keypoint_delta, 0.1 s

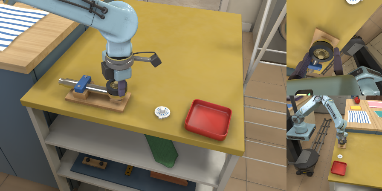R -50 445 512, -1 100 0, 44 0 -90, 61. Base. Camera 515, 1 67 74, 100 -2 0

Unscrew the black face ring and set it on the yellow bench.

R495500500515501490492499509 B500500500
